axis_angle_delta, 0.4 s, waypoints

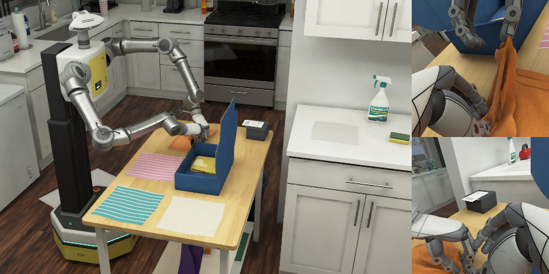R 682 -89 108, -16 71 -68, 94 31 11, 31, tips 15 27 134, 24 73 135, 6 73 135, -11 74 131. L 691 -3 18, -5 -8 -100, -79 61 -1, 5, tips 17 -41 133, 25 -63 135, 7 -63 134, -11 -60 132. Base. Camera 1222 -2333 1245, -19 87 -45, 98 21 0

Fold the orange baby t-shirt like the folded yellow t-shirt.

right position: 0.0 -0.3 0.8; rotation: -0.89 -0.46 -0.04 4.7; gripper: 3.6; thumb: -0.1 -0.5 0.0; index: 0.0 0.0 0.0; middle: 0.0 0.0 0.0; ring: 0.0 0.0 0.0
left position: -0.1 0.5 -1.1; rotation: 0.95 0.29 0.08 0.8; gripper: 1.1; thumb: -0.1 0.5 0.1; index: 0.0 -0.1 0.0; middle: 0.0 0.0 0.0; ring: 0.0 0.1 0.0
base: 0.0 0.0 0.0
